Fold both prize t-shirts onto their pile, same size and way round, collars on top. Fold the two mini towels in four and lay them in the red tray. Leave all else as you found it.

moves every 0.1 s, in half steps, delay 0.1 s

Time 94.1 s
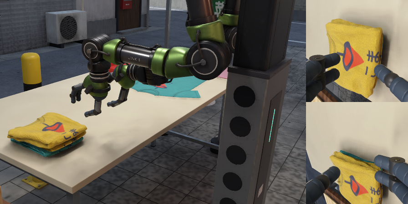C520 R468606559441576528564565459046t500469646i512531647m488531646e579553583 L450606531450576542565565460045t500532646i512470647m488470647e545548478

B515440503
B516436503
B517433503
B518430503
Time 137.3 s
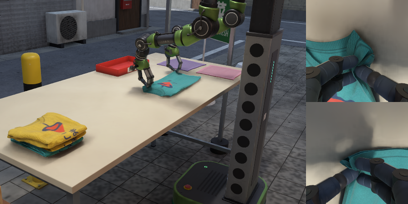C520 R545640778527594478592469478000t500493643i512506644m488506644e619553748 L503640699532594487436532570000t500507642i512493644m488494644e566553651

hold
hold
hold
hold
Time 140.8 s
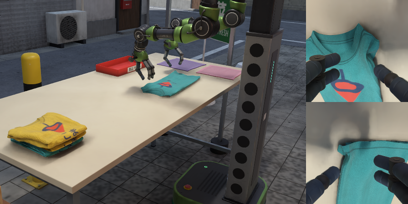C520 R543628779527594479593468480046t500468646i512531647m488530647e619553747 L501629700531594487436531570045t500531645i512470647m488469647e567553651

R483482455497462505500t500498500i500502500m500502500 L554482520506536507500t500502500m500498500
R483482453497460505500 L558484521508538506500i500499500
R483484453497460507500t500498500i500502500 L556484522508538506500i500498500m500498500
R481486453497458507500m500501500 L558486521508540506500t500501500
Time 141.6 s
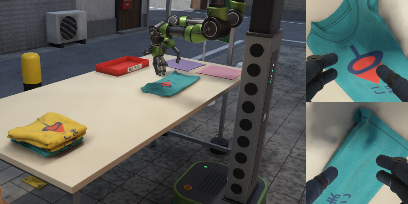C520 R537624764529595489594475524051t500465646i512534647m488534647e618553747 L519624707516597483471521593051t500535645i512467647m488466646e578553642

R482488451496456511500t500498500i500502500m500502500 L565488524510542508500t500501500i500498500m500499500
R480490451495458512500i500501500 L565490524510542508500
R482492451495458512500t500498500i500502500 L565492524512542507500t500502500i500498500m500498500
R482494451495458512500m500501500 L563494524512542507500
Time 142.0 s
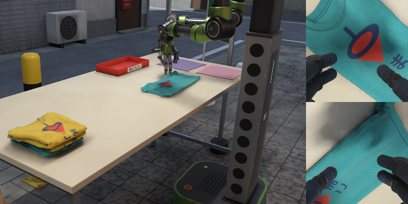C520 R533622756525597494586481547054t500464646i512535647m488535647e618553746 L530622712507599486494515599053t500536645i512465647m488466646e581552636

R483494453495458514500t500498500m500502500 L563494522512540507500t500502500i500498500m500498500
R483494453495460514500t500499500i500501500 L563494522512540507500
R485496454493460514500t500498500i500502500m500502500 L562496520512538505500t500502500i500498500m500498500
R486498456493462514500t500499500 L559496523514538505500t500501500
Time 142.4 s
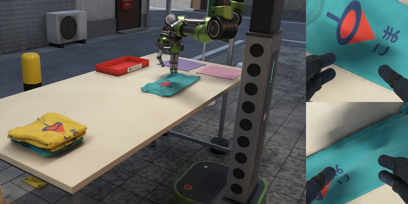C520 R529621747518598497571489570058t500462646i512536647m488537647e616553746 L541621716499600492521508597057t500538645i512463647m488464646e581551629

R484498459493464514500t500498500i500502500 L558498521512538505500t500502500i500498500m500498500
R485498460495464515500t500499500m500501500 L556500522514536505500t500501500
R487500462495468514500 L552500519512532505500i500499500
R492500473496478509500 L538500512509522504500
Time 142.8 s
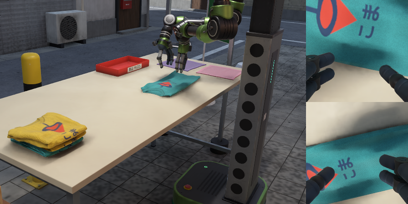C520 R526621740510599497555497584060t500461646i512538647m488538647e615553745 L551621720494600500541502591060t500539645i512462647m488462646e580550626

R496500484497488505500 L522500505
hold
hold
hold
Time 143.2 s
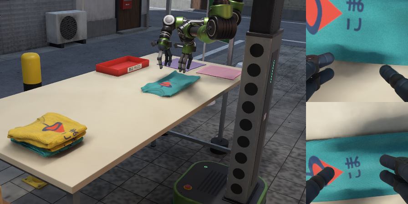C520 R525621737507600496548500588061t500461646i512538647m488538647e615552745 L554621722493600503548500588060t500539645i512462647m488462646e579550625

R502514501 L502514500
R502530500 L502532500
R502548500 L500550500
R502560500 L500560500
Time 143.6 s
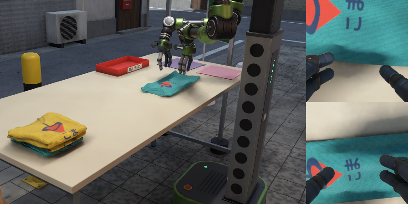C520 R525625737507600496548500588061t500461646i512538647m488538647e614552745 L554625722493600503548500588060t500539645i512462647m488462646e579550626

R502566501 L500566500
R502568501 L500568500
R502560501 L500562500
R502550500 L501552498
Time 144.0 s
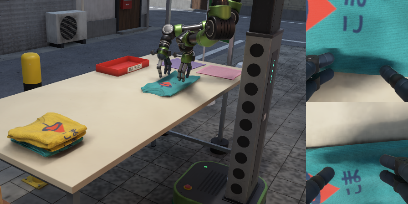C520 R525635738508600496548500588061t500461646i512538647m488538647e611552746 L554635722493600503548500588060t500539645i512462647m488462646e578551628

R504532499 L502532500
L502514500502502500500
L502502500
hold
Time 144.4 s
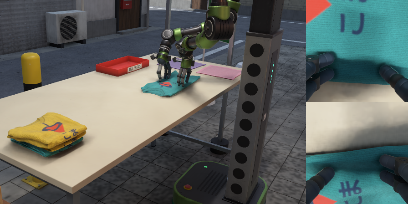C520 R526640738507600496548500588061t500461646i512538647m488538647e609552746 L554640722494600504548500588060t500539645i512462647m488462646e577551630

hold
L502500500
R500500500 L502502500
R500502500 L502504500
R501504498 L502506500
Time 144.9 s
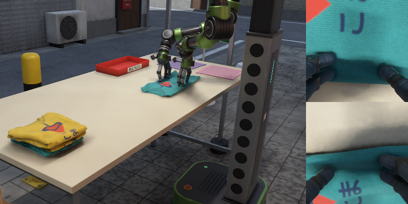C520 R525641738507600496548500588061t500461646i512538647m488538647e609552746 L554641722494600504548500587060t500539645i512462647m488462646e577551630

R501506498 L500506500
R502508500 L500506500
R502508500 L500506500
R502506500 L502508500
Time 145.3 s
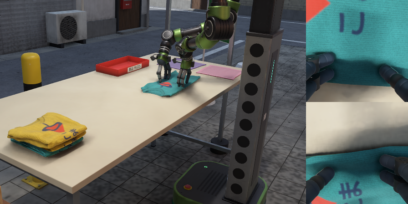C520 R525642738507600496548500588061t500461646i512538647m488538647e608552746 L554642722494600504548500587060t500539645i512462647m488462646e577551631

R504506499 L502508500
R504506499t500503500i500498500m500498500 L502508500t500497500i500502500m500502500
R504506499t500509498i500493499m500493499 Lt500491499i500507499m500507500
R502506500t500515497i500489498m500489498 Lt500485497i500512498m500512499
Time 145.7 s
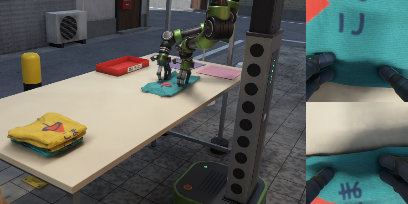C520 R526643738507600496548500588059t500462646i512538646m488537647e608551746 L554643722493600504548500587059t500538645i512462647m488462646e577551631

Rt500514498i500488499m500489499 Lt500485497i500512498m500513499
Rt500508500i500492500 Lt500491499i500508500
Lt500497501
Rt500500501i500497501m500497501 Lt500500501i500502501m500503501
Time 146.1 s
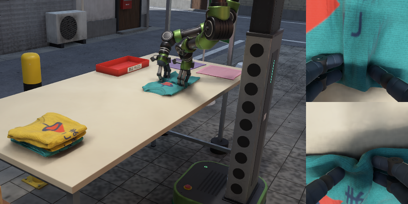C520 R525643738507600496548500588034t500476644i512526645m488526645e608551746 L554643722493600504548500587032t500524644i512474645m488474645e577551631

R504504499 L502504500t500501501
Rt500499501i500499501m500500501 Lt500502501m500501501
Rt500495501i500503501m500503500 Lt500505501i500497500m500497501
Rt500491501i500507501m500507500 Lt500509502i500493501m500494502
Rt500491501i500508501m500508500 Lt500510501i500492501m500492501
Rt500491501i500508501m500508501 Lt500509501i500492501m500492502
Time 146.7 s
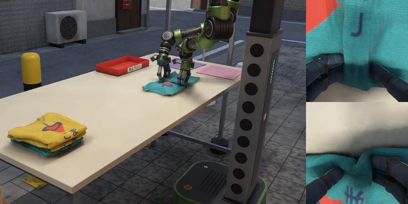C520 R525643737507600496548500588037t500473645i512526646m488527646e608551746 L554643722493600504548500587037t500527645i512473646m488474645e577551631

Rt500493501i500508501m500506501 Lt500507501i500494501m500491502
Rt500494501m500505501 Li500495501m500492502
Ri500506501m500504500 Li500495500
Rt500503500i500499501m500498500 Lt500497500i500502500m500500501
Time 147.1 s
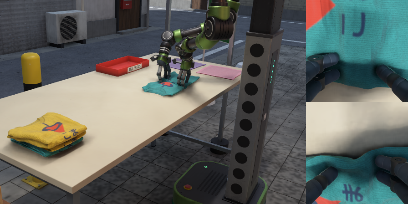C520 R525643737507600496548500588053t500465646i512533646m488534647e608551746 L554643722493600504548500588051t500536646i512466647m488468646e577551631

Rt500511498i500492500m500491499 L501506498t500490498i500508499m500506500
Rt500520495i500486498m500484497 L501504498t500483496i500513498m500512498
Rt500521494i500483497m500483496 Lt500482495i500514497m500514497
Rt500516495i500485497m500486497 Lt500485496i500513497m500513498
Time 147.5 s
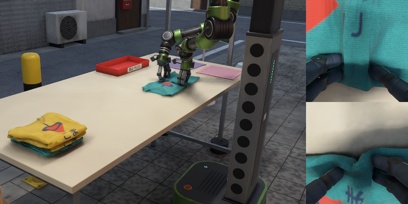C520 R526643738507600496548500588024t500481642i512522644m488521644e608551746 L554643722493600504548500587027t500521643i512477645m488478644e577551631

R502502500t500506499i500492499m500493499 L502504500t500494499i500507499m500507500
Rt500499502i500498501m500498501 Lt500500502i500503501m500503501
R502502500t500496504i500501502 L502504500t500503503i500500502m500500502
R504504499t500496503i500502502m500502502 Lt500503503
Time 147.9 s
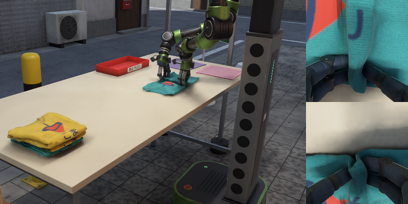C520 R526643738507600496548500588013t500486641i512515644m488516644e608551746 L554643722494600504548500587015t500516642i512483644m488484644e577551631

Rt500497502i500502502 Lt500503502i500499501
R504506499t500497502
Rt500497502i500503502
Rt500496502m500502501 Lt500503501m500498502
Rt500493502i500506502m500505502 Lt500505501i500496501m500495502
Rt500490502i500509502m500508502 Lt500508501i500493501m500492502
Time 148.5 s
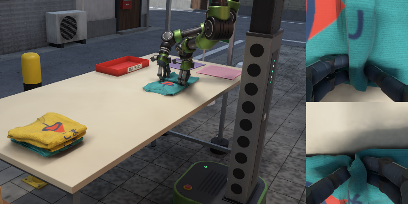C520 R525643737507600496548500588016t500484644i512516645m488517645e608551746 L554643722493600504548500587018t500518644i512483645m488484645e577551631

R504506501t500490502i500510502m500508501 Lt500508501i500492501m500491502
Rt500490502i500510502m500508501 Lt500508501i500492501m500490502
R504506501t500492501i500509502m500507501 L501504498t500506501i500493501m500490502
R504506499500500500500t500493501i500508502m500506501 Lt500505501m500490502
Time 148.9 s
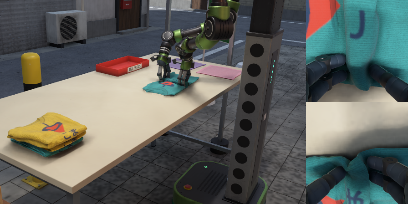C520 R525643738507600496548500588030t500476645i512522646m488524646e608551746 L554643722493600504548499587030t500525645i512476646m488479645e577551631

Rt500494501i500507502 Lt500504501i500495501m500490502
R504506499t500502500i500501501m500498500 L501506498t500498500i500501500m500499501
Rt500510498i500494499m500492498 Lt500489497i500509498m500507499
Rt500517494i500488497m500486496 Lt500481494i500515496m500514497
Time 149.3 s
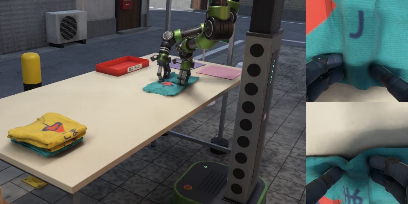C520 R525643737507600496548500588035t500473645i512525646m488525647e608551746 L554643722493600504548499588035t500527645i512474646m488476646e577551631

R504504499t500519493i500486496m500485495 Lt500480492i500517495m500516496
Rt500516494i500487496m500487496 Lt500484494i500514496m500514496
R502502500t500508498i500493499m500493499 L500502500t500493499i500508499m500508499
R502504500t500501502i500497501m500497501 Lt500499502i500503501m500503501
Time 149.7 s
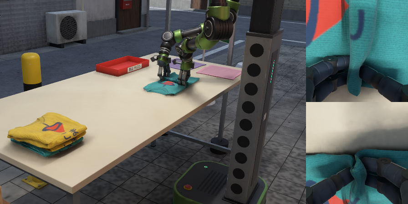C520 R526643737507600496548500588005t500490640i512513643m488512643e608552746 L554643722494600504548500587004t500510640i512488643m488489643e577551631

Rt500498502i500499501m500499501 L502504500t500501502i500501501m500501502
Rt500498502i500500501m500500501 Lt500502502i500500501m500500502
R502506500t500497502i500501502m500501501 Lt500502502i500499501m500499502
Ri500502502 Lt500502502
Rt500496502i500503502m500503501 Lt500504502i500498501m500496502
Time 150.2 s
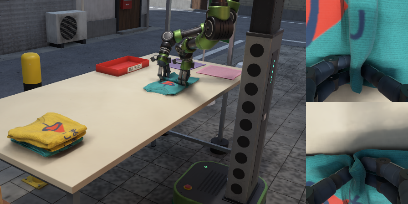C520 R525643737507600496548500588009t500487643i512513644m488513645e608551746 L554643722494600504548499587008t500513643i512487645m488489645e577551631

Rm500502501 L500506500t500504502i500497501m500495502
R502506501t500501500i500499501m500498500 Lt500505503i500497502m500495503
R502504501t500506498i500496499m500495498 L500504498t500505502i500497502m500494503
Rm500494498 Lt500505502i500497502m500494503
Rt500511496i500492498m500491497 Lt500499500i500501500m500499501
R502506500t500515493i500489496m500488495 Lt500491497i500506498m500504499
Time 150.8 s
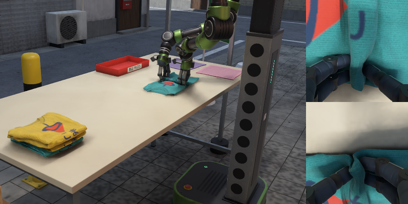C520 R526643738507600496548500588007t500488643i512512644m488512645e608551746 L554643722494600504548499587013t500516645i512485647m488487646e577551631

Ri500489496 Lt500486494i500510496m500508497
Rt500513494m500489496 Lt500487494i500510496m500509497
R504504499t500514494i500488496m500488496 Lt500484493i500513495m500512496
Rt500514493m500487495 L502504500t500483492i500513495m500513496
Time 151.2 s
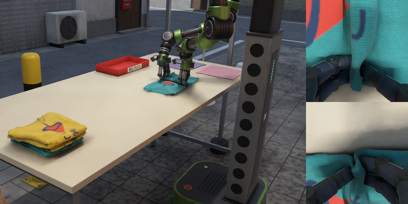C520 R526643738507600496548500588004t500490642i512511644m488511645e608551746 L554643722494600504548499587004t500510643i512489645m488490644e577551631

Rt500515493 Li500513494m500513495
Ri500488495 L502506500t500483491i500514494
hold
hold
R502506500
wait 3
R504494499 L502494500
R504484499 L501484498
R502472500 L502470500
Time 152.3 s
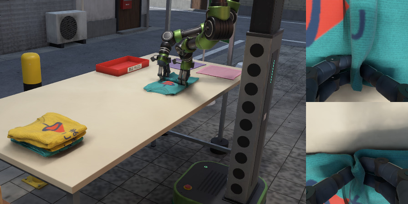C520 R526642737507600496548500588004t500490642i512511644m488511645e609552746 L554642722494600504548500587004t500510643i512489645m488490645e577551631

R500460500 L502460500
R502450500 L502452500
R504444499500502500500 L501446498
R504440499 L502440500
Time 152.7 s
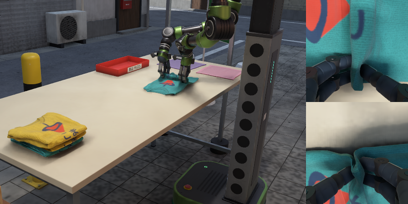C520 R526636738507600496548500588004t500490642i512511644m488510645e611552746 L554636722494600504549500587004t500510643i512489645m488490645e578551629

R502436500 L502434500
R500430500 L502430500
R500428500 L502428500
R502424500 L501424498
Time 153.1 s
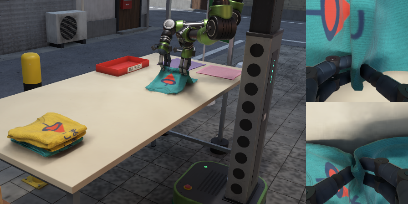C520 R526624738507600496549500587004t500490642i512511644m488510645e615553745 L554623722494600504549499587004t500510643i512489645m488490645e579550625

R502422500 L501422498
R502418500 L501420498
R502418500 L502420500499502502500
R502418500500502500500 L502418500
